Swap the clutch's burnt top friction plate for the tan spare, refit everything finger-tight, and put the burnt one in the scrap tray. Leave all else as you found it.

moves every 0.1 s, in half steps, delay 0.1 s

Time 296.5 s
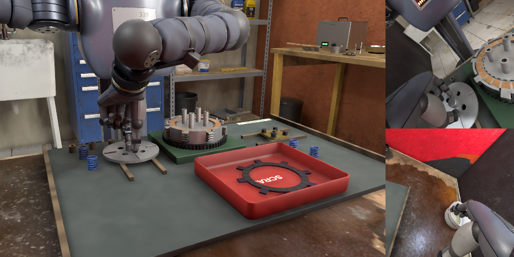C519 R416496376500600500501500400096t515488623i521606624m504606625r487607622l472604602e348487420 L472560401499600502545503411018t515477624i515430626m506457574r490460566l479461560e523507440

hold
Lt500497501i500505500
L500502500t500496501i500506500
Lt500496500i500506499
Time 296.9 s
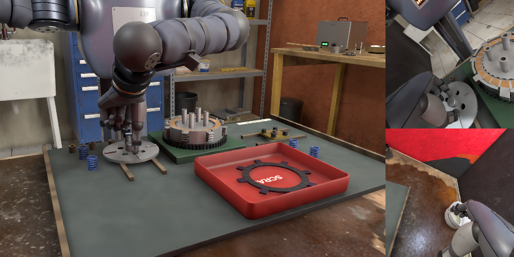C519 R417496376500600500501500400096t515488623i521606624m504606625r487607622l472604602e348486420 L473561401499600502545502411017t515476624i516432626m506457574r490460566l479461560e522507440

Lt500494500i500506500
Lt500493500i500504500
Lt500494500i499500500
Lt500494499
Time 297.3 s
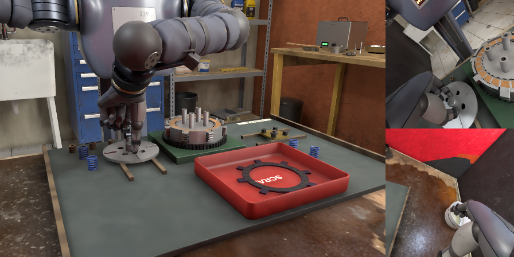C519 R417496376500600500501500400096t515488623i521606624m504606625r487607622l472604602e348486420 L472561401499600502545502411011t515473625i515436626m506457574r490460566l479461560e522507440

Lt500493499
Lt500495500
Lt500493498i501509498m500500499r500500499l500500499
L499504503t501488496i502515496m500500497r500500497l500500497
Lt502482494i504520494l501500497
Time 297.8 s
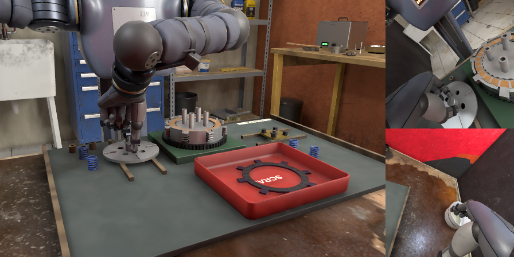C519 R417496376500600500501500400096t515488623i521606624m504606625r487607622l472604602e348486420 L473561400499600502545502411008t515469625i515436626m506456574r490460566l479461559e522507440

Lt502482494i503518494m500500497r500500497
Lm500500497r500500497l501499497
Lm500500497
Lm500500497r500500497
Lt502482494m500500497r500500497l500500498
L500498500
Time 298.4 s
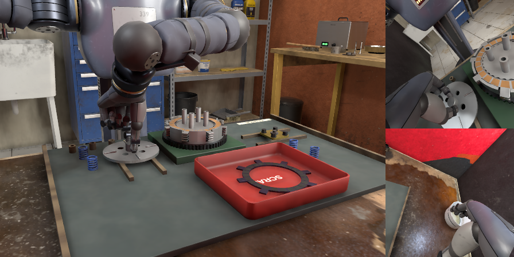C519 R417496376500600500501500400096t515488623i521606624m504606625r487607622l472604602e348486420 L472561401499600502545502411007t515469624i515438625m506456568r490460560l479460555e523507440

L500476500m500500497r500499497l500500498
L500448500t501484495i502514495m500500497l500499498
L503426503t501486496i502513496e509456496
Re501504497 L511416507t501488497i502511497m500499498r499499499e517438500
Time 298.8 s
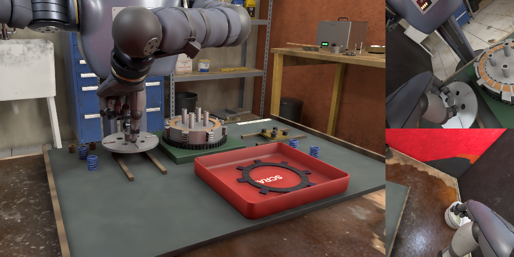C519 R417496376500600500501500400096t515488623i521606624m504606625r487607622l472604602e348487420 L472554401499600502545503411007t515469624i515438625m506456565r491459557l479460552e523505440

L532422518t501486496i502513496m500499498l500499499e544444509
Re499494503 L556438530t501484495i502515495r499499499e568462517
L580466540t502483494i503517494r500499499e589486526
L592486544t502482494r500498499e597498536
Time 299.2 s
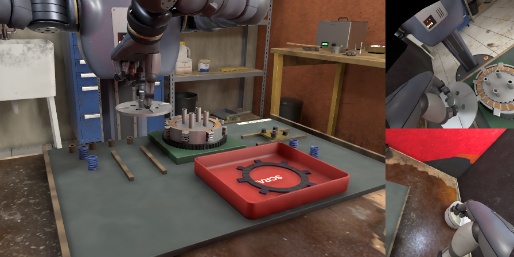C519 R416496376500600500501500400096t515488623i521606624m504606625r487607622l472604602e348487420 L481539405499600502545502411007t515469625i515437626m507455563r490458556l478458551e533494442

L592498546500500500500e593498542
L583502543e580502542
L561510532e558508536
L539516519e535506523
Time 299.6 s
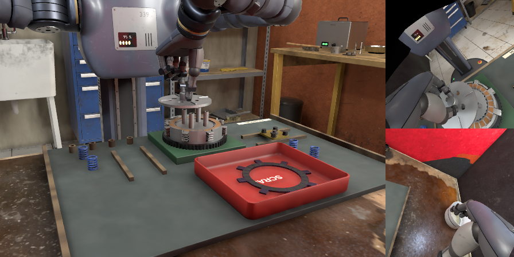C519 R417496376500600500501500400096t515488623i521606624m504606625r487607622l472604602e348486420 L500538415499600501545502411007t515468624i516437626m507455563r490457556l478458551e553494451

L519514510
hold
hold
hold
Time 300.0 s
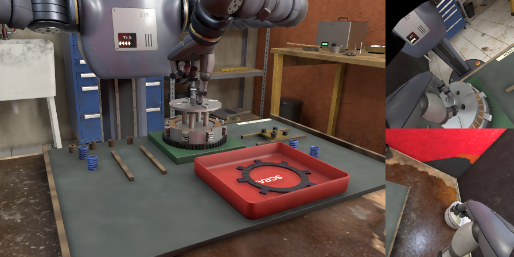C519 R417496376500600500501500400096t515488623i521606624m504606625r487607622l472604602e348487420 L504540417499600502545502411007t515468624i516437626m507455563r490457556l478458551e558495454

L500506500502496499500
L501514497503494501500
L501512497501496502500
L500504500t503482494
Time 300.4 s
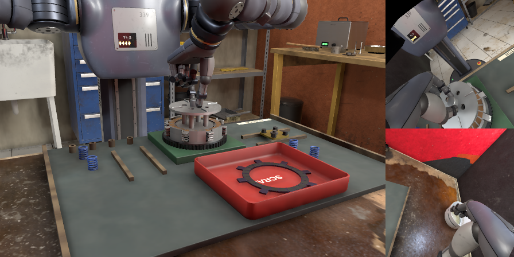C519 R417496376500600500501500400096t515488623i521606624m504606625r487607622l472604602e348487420 L504543416498600503548503412007t515468624i516437626m507455563r490457556l478458551e558496454

L498500501
L500502500
L500504500
L500506500
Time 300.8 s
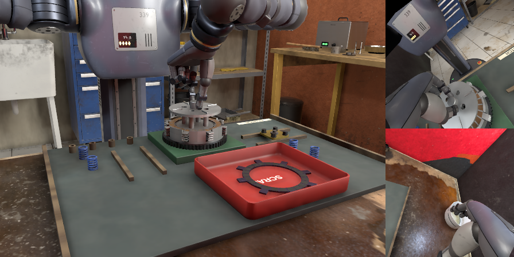C519 R417496376500600500501500400096t515488623i521606624m504606625r487607622l472604602e348487420 L504543416498600503548503412007t516468624i516437626m507455563r490457556l478458551e558497454

hold
hold
hold
L501512502
L501524502
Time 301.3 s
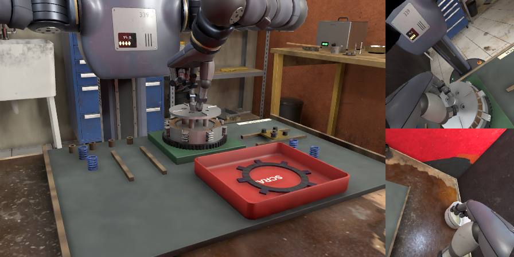C519 R417496376500600500501500400096t515488623i521606624m504606625r487607622l472604602e348487420 L504544416498600503548503412007t516468624i516437626m507455563r490457556l478458551e558497454

L500530500
L500526500
L500516500
hold
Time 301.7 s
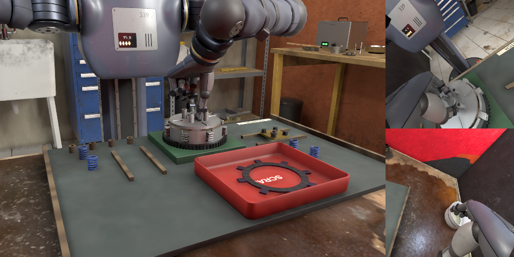C519 R417496376500600500501500400096t515488623i521606624m504606625r487607622l472604602e348487420 L504549416498600503548503412007t516468624i516437626m507455563r490457556l478458551e558500454

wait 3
Lt502491498i501509498
Lt500501500i500501500
Lt500502500i500498500
Lt500503500i500497500
Lt500503500i500496500
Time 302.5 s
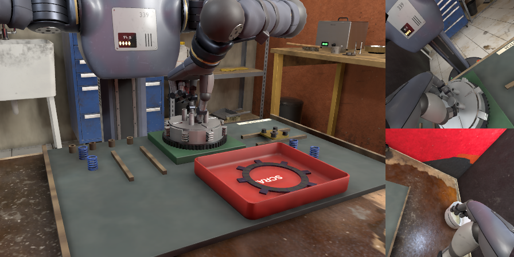C519 R417496376500600500501500400096t515488623i521606624m504606625r487607622l472604602e348487420 L504550416498600503548503412009t516470625i516436626m507455563r490457556l478458551e558501454

Lt500505500i500496500m500501503r500501502l500501501
Li499498500m500501507r500504503l501503503
Lt499504500m500501509r500501505l501502505
Lr500501503
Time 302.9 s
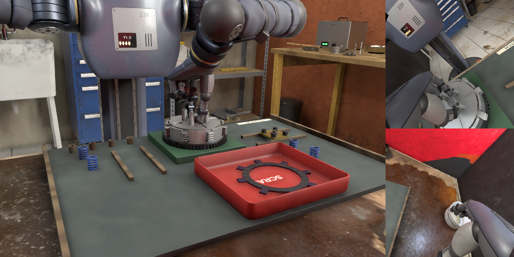C519 R417496376500600500501500400096t515488623i521606624m504606625r487607622l472604602e348487420 L504550416498600503548503412015t516474624i516432626m507456565r490458557l478459552e558501454

Lt499502500m500500502r500499505l500500502
L500486500t499501500m500500502r500501505l500500502
L500458500
Re500500500 L496434500500498500500t500499500m500500502r500500502e499462498
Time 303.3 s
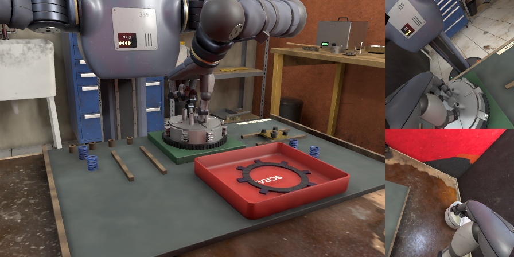C519 R417496376500600500501500400096t515488623i521606624m504606625r487607622l472604602e348487420 L504549416498600503548503412017t515476624i516432626m507457571r490459563l478461556e558500454

L490424497500496500500m500500502r500500501l500500502e495458498
L470440490500488500500t500498500r500500501e483470489
L441476480499476498500e469482480
L421508472499470498500l501500501
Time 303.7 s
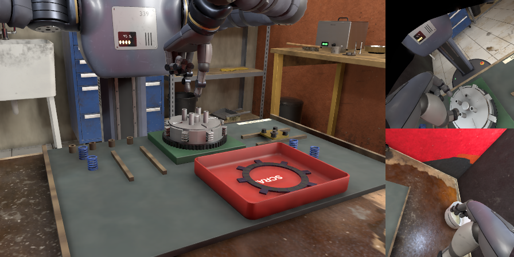C519 R417496376500600500501500400096t515488623i521606624m504606625r487607622l472604602e348486420 L501535415498600502552503414016t515475624i515432626m507457574r490460566l478461558e556493453

L415530468499466498500
L418542469499466498500
L418546469498466501500e460520479
L416546470498466501500e458518480
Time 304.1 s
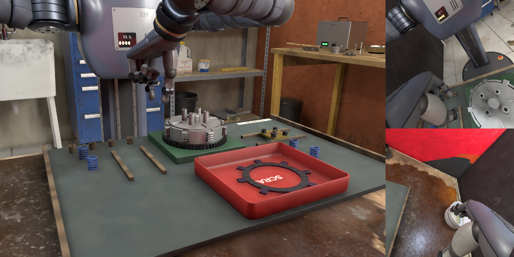C519 R416496376500600500501500400096t515488623i521606624m504606625r487607622l472604602e348487420 L483540409500600502571502429015t515474624i515432626m507457574r490460566l479461559e547495448

L418546469497468499500e454518481
L416546470497468499500e453518484
L416546470497466499500e449520483
L423542472496468500500e451518484
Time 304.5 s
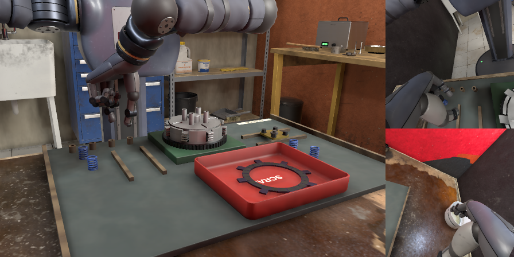C519 R416496376500600500501500400096t515488623i521606624m504606625r487607622l472604602e348487420 L464550402500600502586501449015t515474624i515432626m507457574r490460566l479461559e536499443

L433538476496472501500e460518490
L455526483498480501500
L480510493
hold
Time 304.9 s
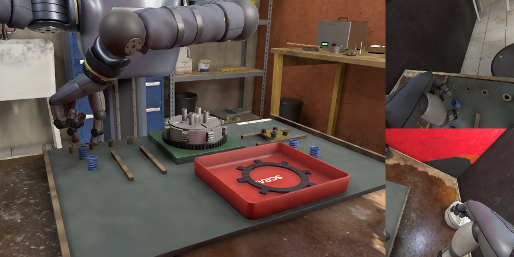C519 R416496376500600500501500400096t515488623i521606624m504606625r487607622l472604602e348486420 L450557397501600501595500468015t515474624i515432626m507457574r490460566l479461559e527502441

hold
L502502499
hold
L500500500
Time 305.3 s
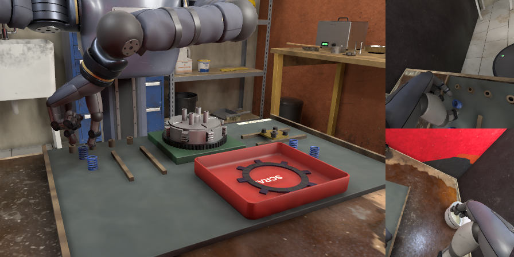C519 R417496376500600500501500400096t515488623i521606624m504606625r487607622l472604602e348486420 L450558397501600500595500468015t515474624i515432626m507457574r490460566l479461559e526502441

L501504502
L501516502
L502524499
L500526500
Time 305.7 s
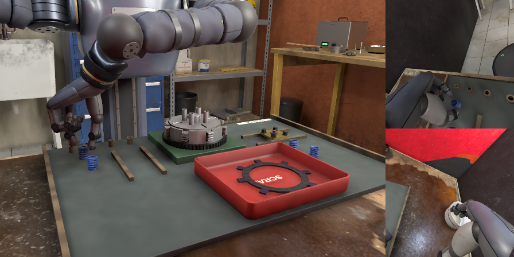C519 R417496376500600500501500400096t515488623i521606624m504606625r487607622l472604602e348486420 L450560397501600500595500468015t515474624i515432626m507457574r490460566l479461559e527503441

L500520500
hold
hold
Lt500496500i500506500
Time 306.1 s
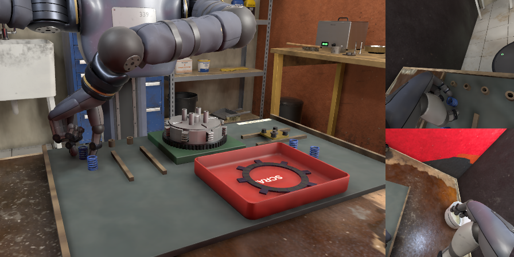C519 R417496376500600500501500400096t515488623i521606624m504606625r487607622l472604602e348486420 L450564397500600500595500468015t515474624i515432626m507457574r490460566l479461559e526506441

Lt500495500i500507500
Lt500495500i500507499
Lt500496500i500507499
Lt500496500i500506500
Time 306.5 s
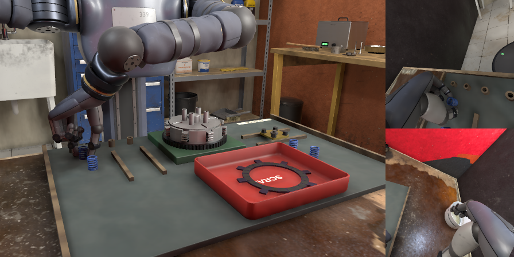C519 R417496376500600500501500400096t515488623i521606624m504606625r487607622l472604602e348486420 L450564396500600500595500468007t515470624i516438626m507457574r490460566l479461559e526506441

Lt500498499i500503499
Lt501493498i501506498m500500498r500500498l500500499
Lt501491497i501508497m500500497r500500497l500500497
hold
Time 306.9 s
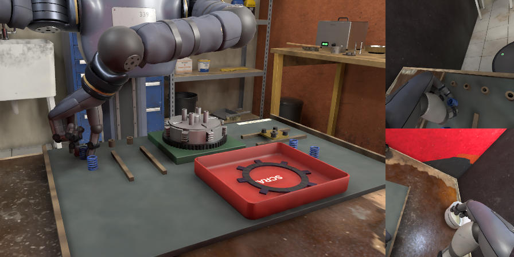C519 R417496376500600500501500400096t515488623i521606624m504606625r487607622l472604602e348486420 L450563396500600500595500468006t515469624i516440626m507457574r490460566l479461559e526506441

Lt501491498i502509498m500500497r500500497
Lm500500497r500500497l501499498
Lm500500497l501499498
Li501509497m500500497r500500497l501499498
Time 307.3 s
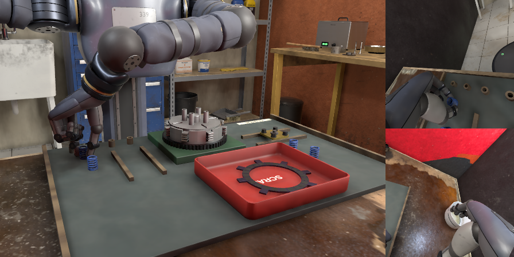C519 R417496376500600500501500400096t515488623i521606624m504606625r487607622l472604602e348486420 L450564396500600500595500468005t515468624i516440626m507456570r490460562l479461556e526506441

L500496500m500500497l500500498
L503472501m500500497r500499497l500500498
L510446503
L529436508i501508497m500500497r500499498l500499498
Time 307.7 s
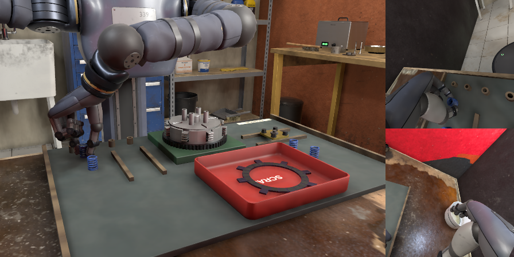C519 R417496376500600500501500400096t515488623i521606624m504606625r487607622l472604602e348487420 L450561396500600500595500468005t515469624i516441626m507456567r490460559l479460553e527505441

L551438515
L572452520m500499498r499499498
L586468525e579484528
L593478525e580484536
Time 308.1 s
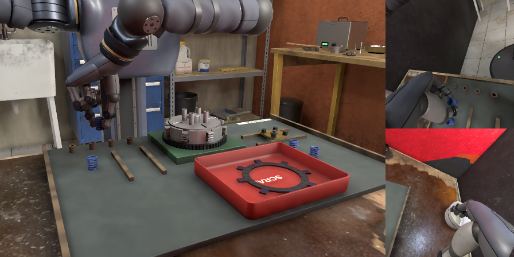C519 R416496376500600500501500400096t515488623i521606624m504606625r487607622l472604602e348487420 L460548399500600500595499468005t515469624i516441625m507456564r490459557l479459551e538499444

L593480525e578486541
L592482527
L592480527
L591482525
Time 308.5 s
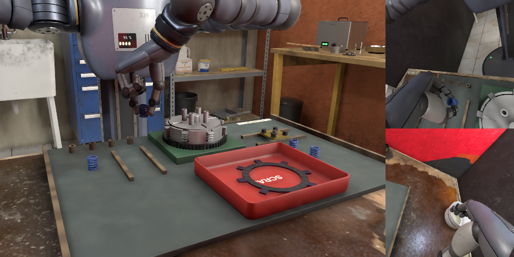C519 R417496376500600500501500400096t515488623i521606624m504606625r487607622l472604602e348487420 L481544405500600500595500468005t515469624i516441625m507455563r490458556l478459551e555496452

L586484523e553492544
L569494519e539492534
L547504512
L524506506
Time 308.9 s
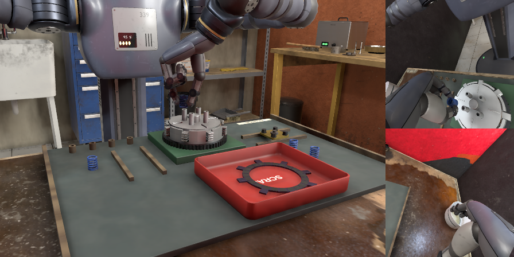C519 R417496376500600500501500400096t515488623i521606624m504606625r487607622l472604602e348487420 L499541410500600499595500468005t515469624i516441625m507455563r490458556l478459551e567495462

hold
hold
hold
L500506500499500503500
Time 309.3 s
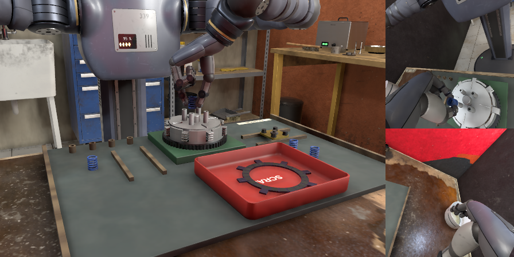C519 R417496376500600500501500400096t515488623i521606624m504606625r487607622l472604602e348487420 L502541411500600500595500468005t515469624i516441625m507455563r490458556l478459551e569496464

L500512500
L500510500499500503500
L498504501
L498502501
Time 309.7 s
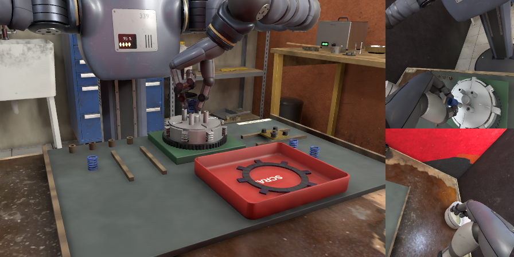C519 R417496376500600500501500400096t515488623i521606624m504606625r487607622l472604602e348487420 L502543411499600499595501468005t515469624i516441625m507455563r490458556l478459551e569497464

L500504500
L500506500
L501508502
hold
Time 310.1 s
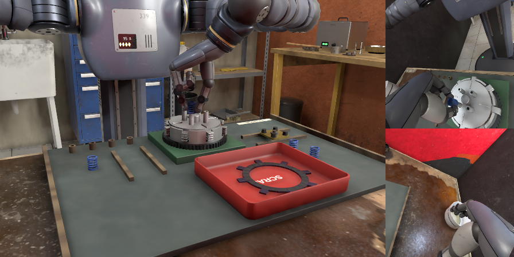C519 R417496376500600500501500400096t515488623i521606624m504606625r487607622l472604602e348487420 L502544411499600499595501468005t515469624i516441625m507455563r490458556l478459551e569498464

L500502500
hold
hold
L500508500
L500518500
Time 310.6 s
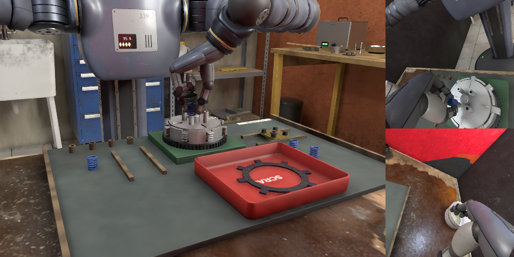C519 R417496376500600500501500400096t515488623i521606624m504606625r487607622l472604602e348487420 L502545411499600499595501468005t515469624i516441625m507455563r490458556l478459551e569498464

L500524500
L500522500
L501512502
hold
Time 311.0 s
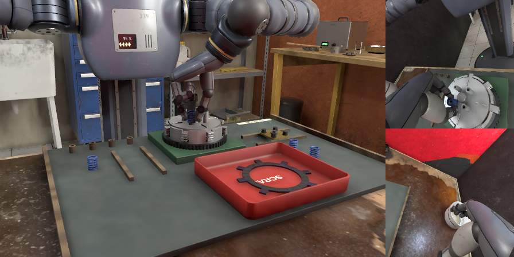C519 R417496376500600500501500400096t515488623i521606624m504606625r487607622l472604602e348487420 L502549411499600499595501468005t515469624i516441625m507455563r490458556l478459551e569501464

L500500500
hold
Lt501493498i501506498m500500499r500499500
Lt500498499i500502499m500500499
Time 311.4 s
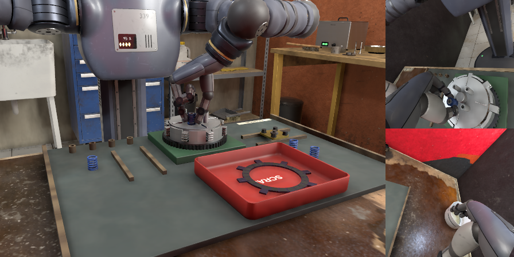C519 R417496376500600500501500400096t515488623i521606624m504606625r487607622l472604602e348487420 L502550411499600499595501468005t515468624i516441625m507455563r490458556l478459551e569501464

Lt500501500i500499500m500500501r500501500
Lt500502500i500498500m500500501r500501500
Lt500503500i500497500
Lt500504500i500496500
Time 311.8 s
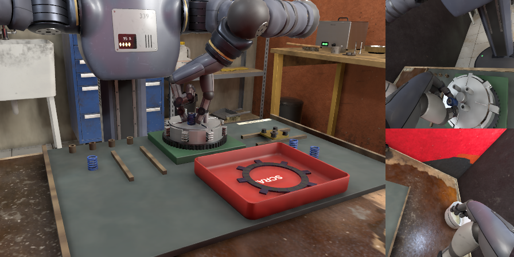C519 R417496376500600500501500400096t515488623i521606624m504606625r487607622l472604602e348487420 L502550411499600499595501468008t515470624i516439626m507455564r490459556l478459551e569501464

Lt500504500i499494500m500499503r500501504l500500503
Lm500500504l500501503
Lt500503500r500501507l500502506
Lt500503500i500497500m499501507
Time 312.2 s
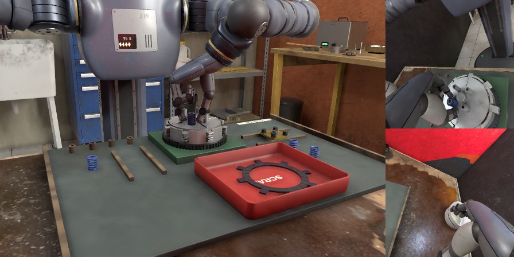C519 R417496376500600500501500400096t515488623i521606624m504606625r487607622l472604602e348487420 L502550411499600499595501468012t515472624i516435625m507455565r490459558l478459553e569501464

L500496500i500499500r500500504l500500503
L500470500r500500502l501500502
L498442501500498500500i500501500m500500502r500500502l501500502e501466502
L489426493500488500500t500499500m500500502e497456499
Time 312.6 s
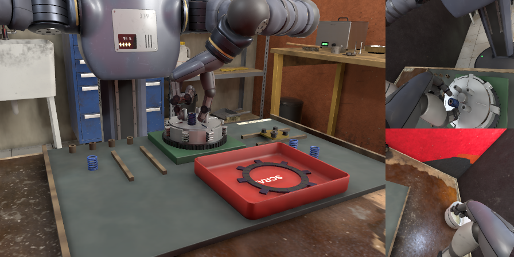C519 R417496376500600500501500400096t515488623i521606624m504606625r487607622l472604602e348487420 L502549411499600499595501468016t515475624i515431625m506456572r490460564l478461558e569500464

L475430484500474500500e495460498
L450470470502450499500e492470495
L429514459502428499500
L420538453500418500500
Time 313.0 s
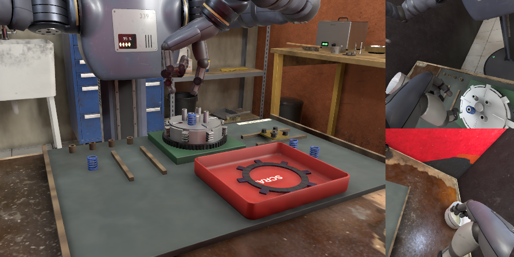C519 R417496376500600500501500400096t515488623i521606624m504606625r487607622l472604602e348487420 L496535407499600499599501489015t515474624i515432625m506456574r490460566l479461559e568492463

L422548453501418502500e470472477
L426546458501426502500e454454470
L434544461498432501500e439434468
L437540464497436499500
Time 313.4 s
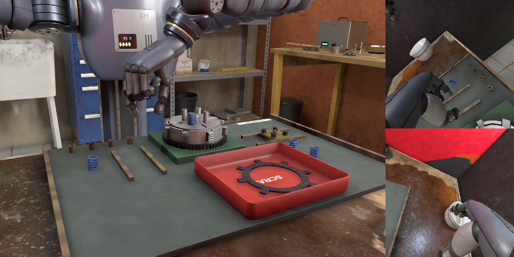C519 R417496376500600500501500400096t515488623i521606624m504606625r487607622l472604602e348487420 L481543398500600501591500541015t515474624i515432625m506456574r490460566l479461559e561485458

L442538464497440499500e417452463
L444538466498442501500e425496460
L444538466500442500500e427522459
L444538466499442498500e427544459
